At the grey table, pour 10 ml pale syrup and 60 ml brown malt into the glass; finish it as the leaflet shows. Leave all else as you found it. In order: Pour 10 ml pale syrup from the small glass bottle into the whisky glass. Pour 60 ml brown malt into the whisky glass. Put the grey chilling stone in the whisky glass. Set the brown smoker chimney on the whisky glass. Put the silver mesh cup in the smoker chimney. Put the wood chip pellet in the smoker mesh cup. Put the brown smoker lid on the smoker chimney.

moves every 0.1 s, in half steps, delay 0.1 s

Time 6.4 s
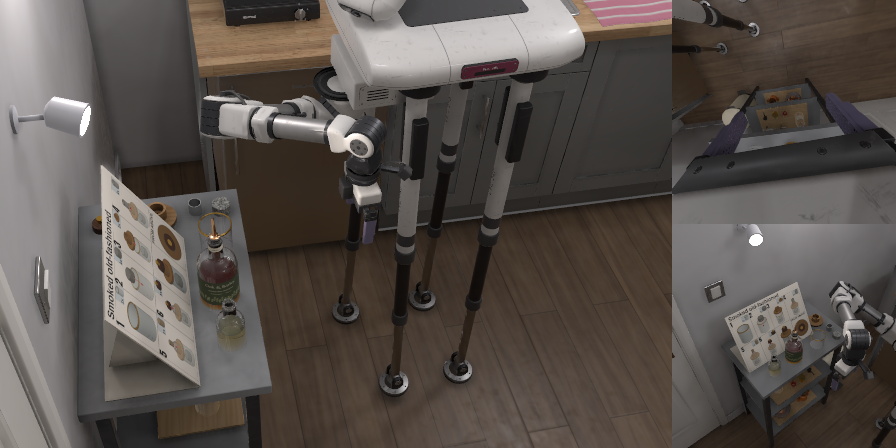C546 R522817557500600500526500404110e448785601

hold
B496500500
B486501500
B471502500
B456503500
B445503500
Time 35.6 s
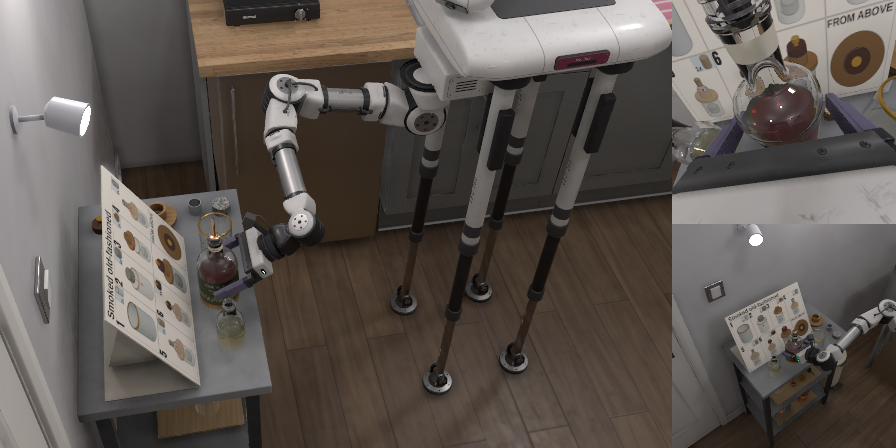C546 R442849545414547481479500598109e478804643

R500500500500500500460
hold
R500500500500500500460
R500500500500500500460
R500500500500500500490
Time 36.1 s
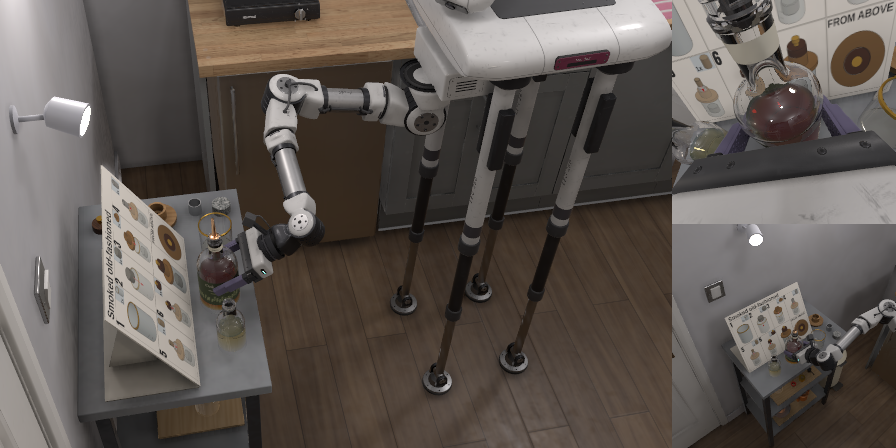C546 R442849545414547481479500598087e478804643

R500500500500500500490
R500500500500500500490
hold
hold
hold
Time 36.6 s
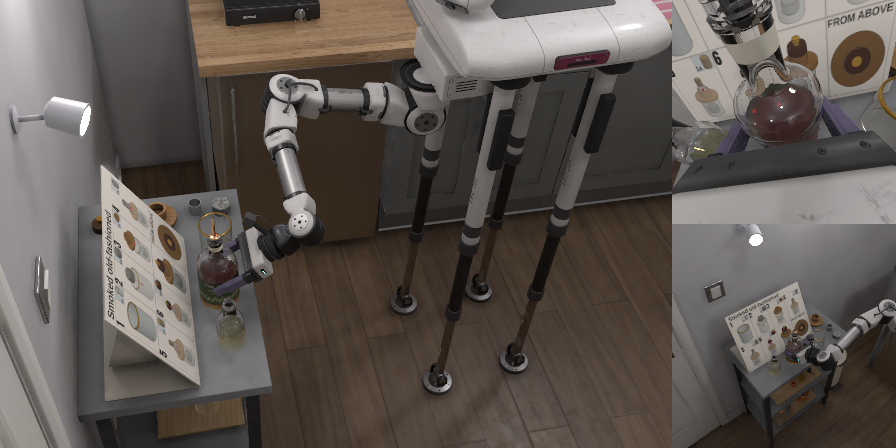C546 R442849545414547481479500598087e478804643

hold
R501492502499500498500
R504482500497500495500
R512472501489500488500
R522462500480500483500
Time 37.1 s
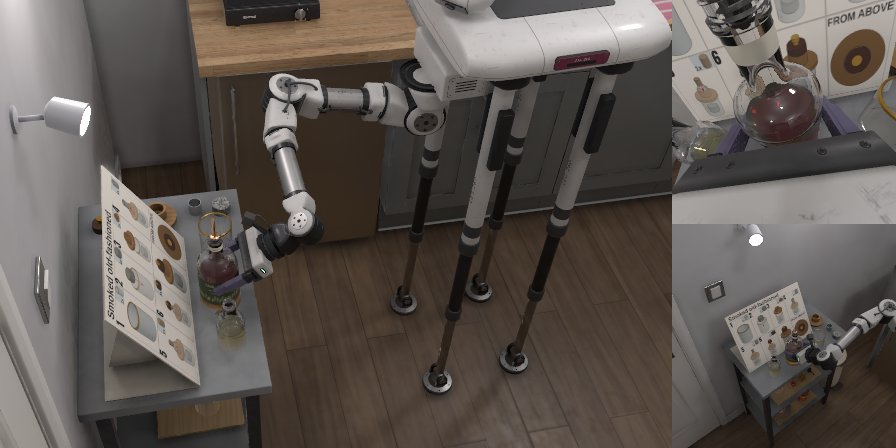C546 R443848545416551480479504598087e478803644

R532462502475500477500
R538468503473500473500
R540476504472500471500
R541482506471500474500
R541488506470500472500
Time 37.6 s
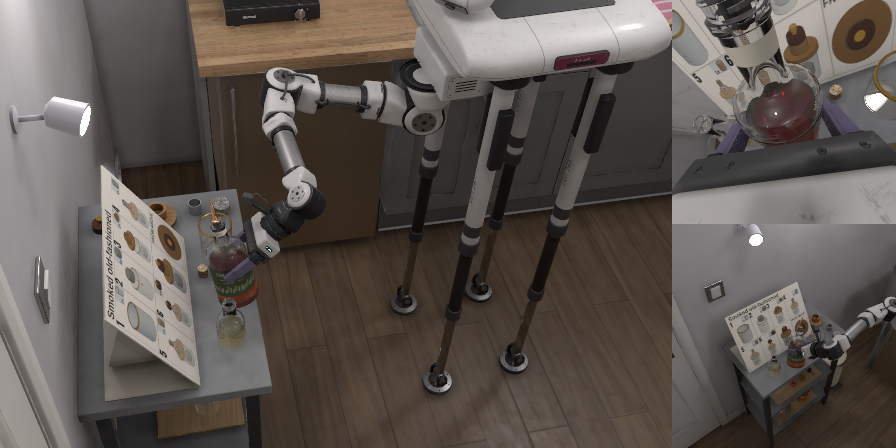C546 R451843546429562468483528594087e476806654

R542494508472500471500
R540502509472500471500
R540508509472500471500e494540541
R536516509471500470500
R533520508471500470500
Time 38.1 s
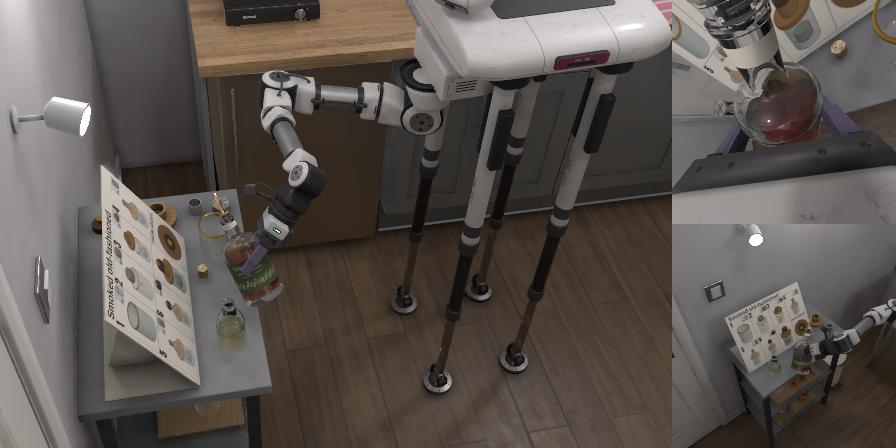C546 R461844547446569452493553584087e474817664

R530524505472500471500
R527526504472500471500
R525526505471500470500
R523526506472500471500
R519522506477500476500
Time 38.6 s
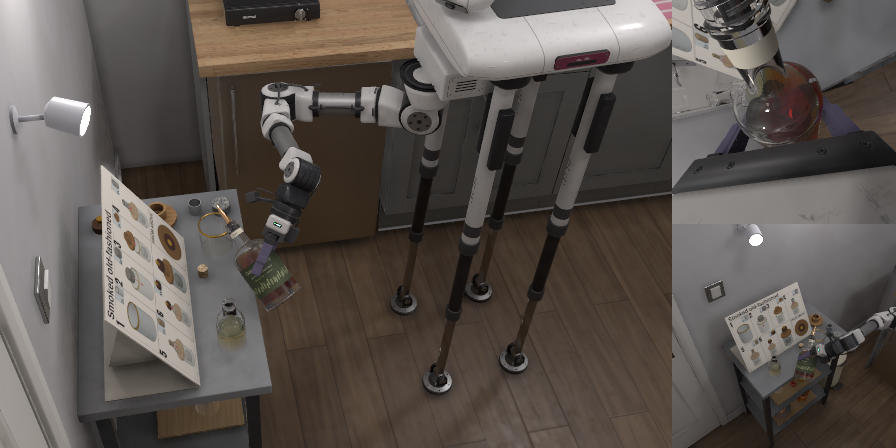C546 R468852549464567435510572569087e475836674

R513518504482500482500
R508508503
R504500503496500496500
hold
hold
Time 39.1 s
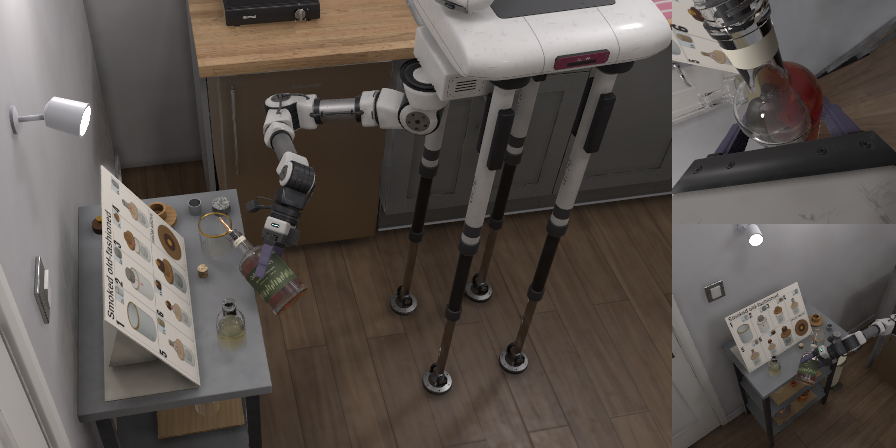C546 R470856549471564429518577562087e477843677

hold
hold
R503492501497500499500
hold
hold
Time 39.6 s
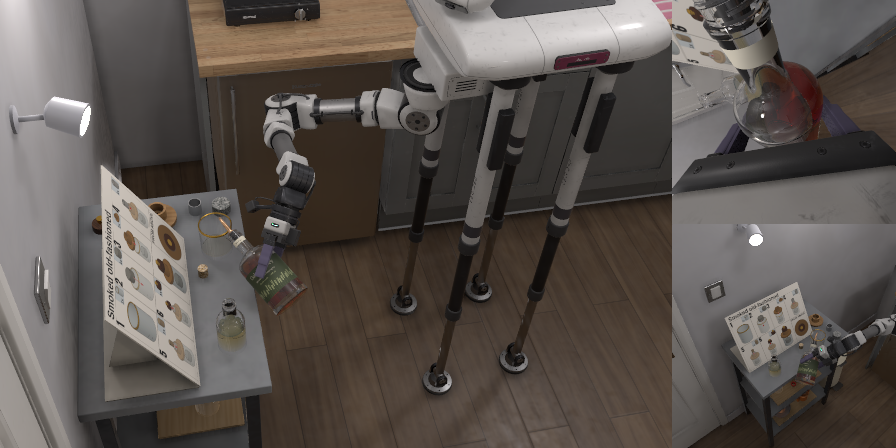C546 R470856549471564429518577562087e477843677

R501494502
hold
hold
R505476497487500488500
R510460493478500478500e506518513
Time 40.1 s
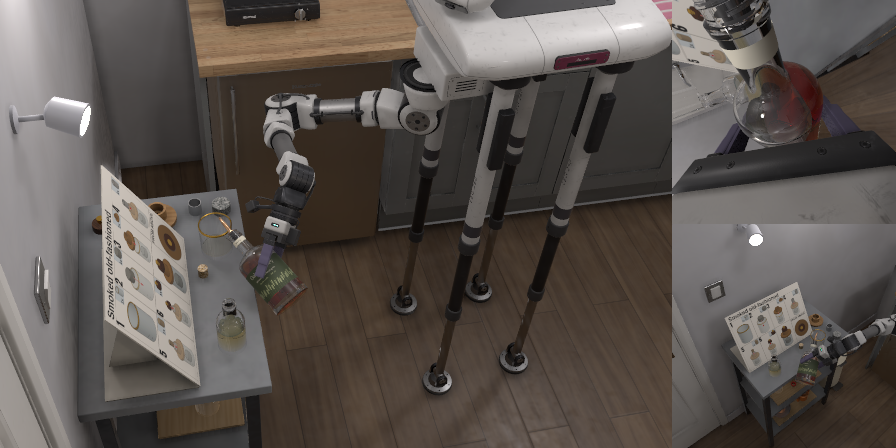C546 R470855549472563428520578560087e477843677

R511448495473500473500
R509450495473500473500
R505450497473502473500
R502450499472502471500
R499448503473500473500
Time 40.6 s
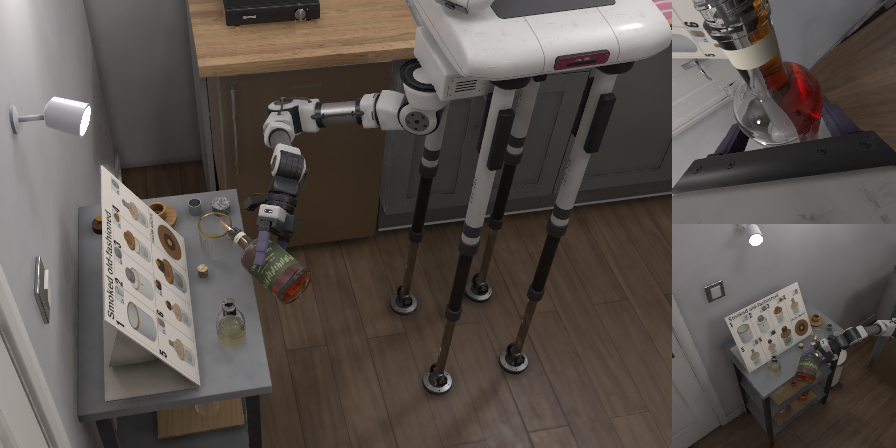C546 R472845547484552416538582543087e480851680

R497452504476500474500
R499466503483500484500
hold
R501494502
hold
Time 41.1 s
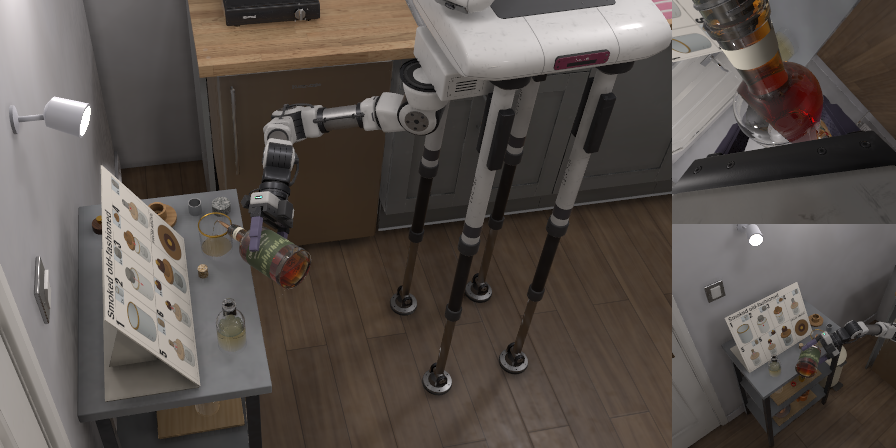C546 R472837548491541409550581532087e481855681

hold
hold
hold
hold
hold
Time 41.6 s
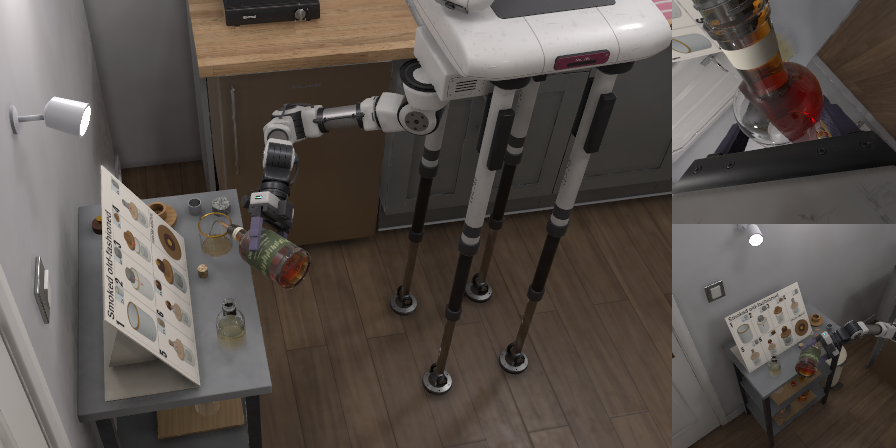C546 R471838548491542410549581532087e481855681

hold
hold
hold
hold
hold
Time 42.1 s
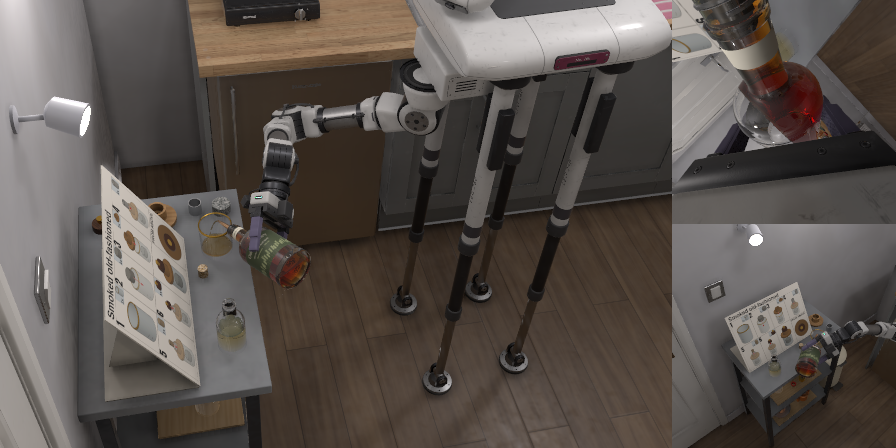C546 R471838548491542410549581532087e481855681

hold
hold
hold
hold
hold
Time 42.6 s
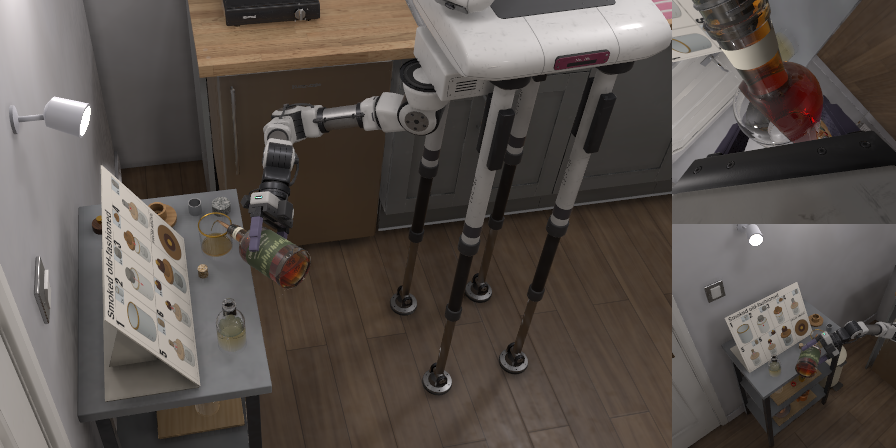C546 R471838548491542410549581532087e481855681

hold
hold
hold
hold
hold
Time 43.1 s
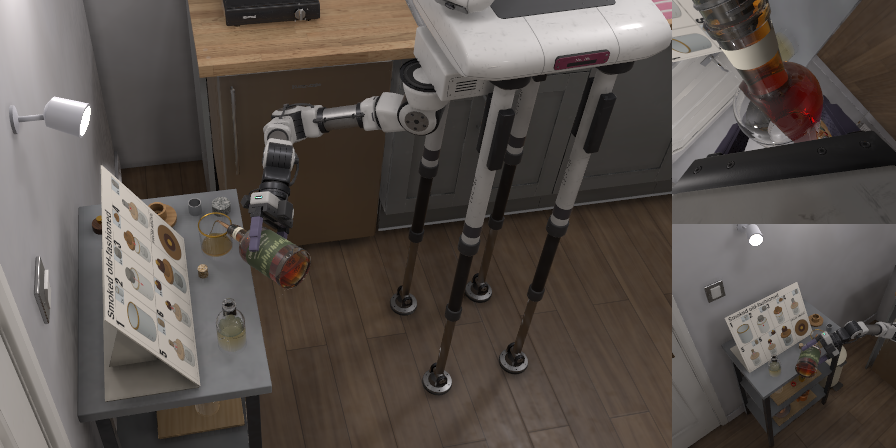C546 R471838548491542410549581532087e481855681

hold
hold
hold
hold
hold
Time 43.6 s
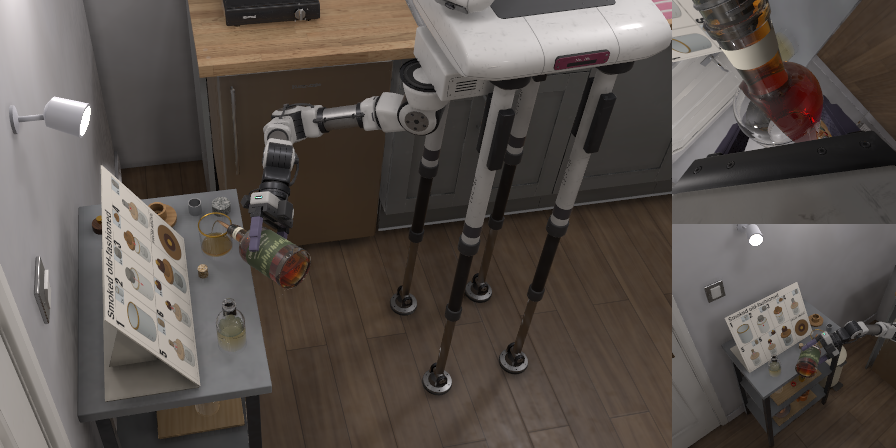C546 R471838548491542410549581532087e481855681

hold
hold
hold
hold
hold
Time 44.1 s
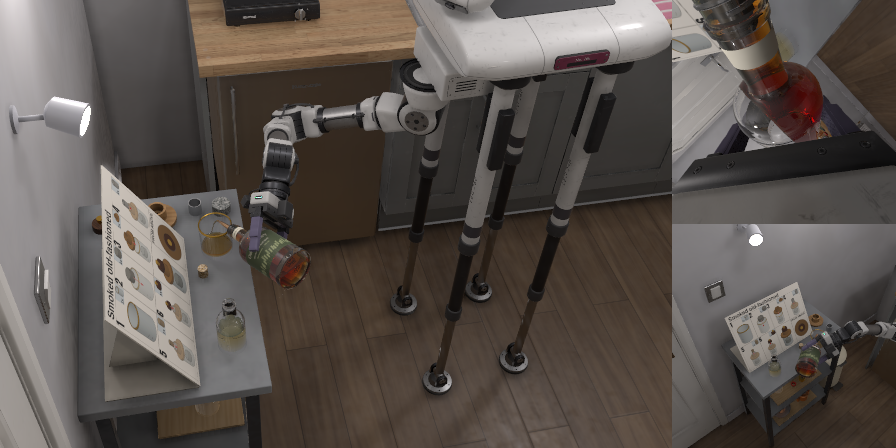C546 R471838548491542410549581532087e481855681

hold
hold
hold
hold
hold
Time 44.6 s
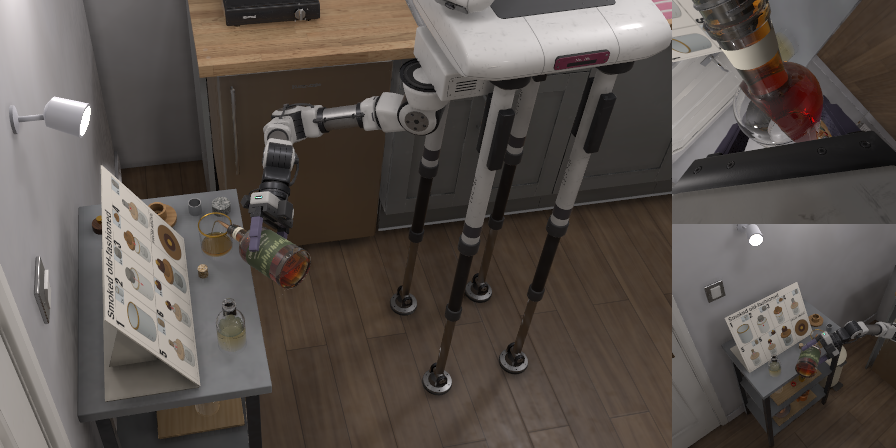C546 R471838548491542410549581532087e481855681

hold
hold
hold
hold
hold
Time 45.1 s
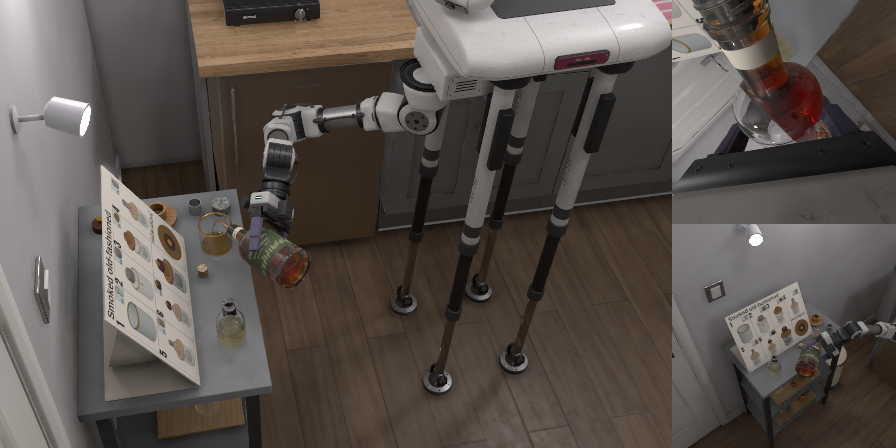C546 R471838548491542410549581532087e481855681

hold
hold
hold
hold
hold
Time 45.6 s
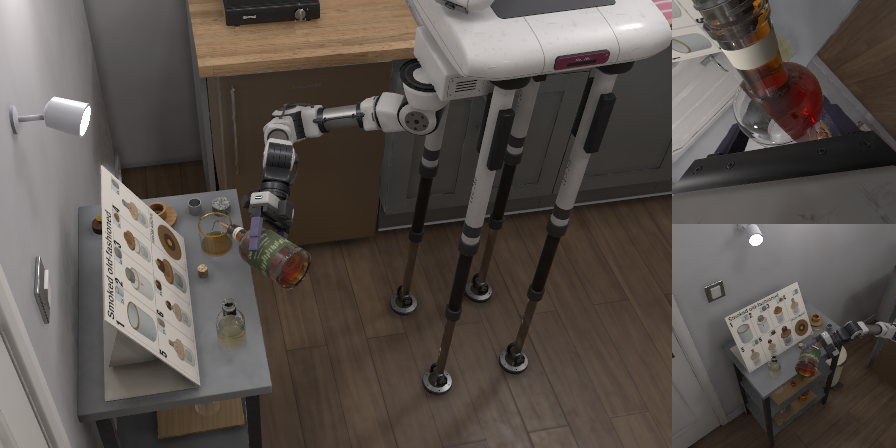C546 R471838548491542410549581532087e481855681

hold
hold
hold
hold
hold
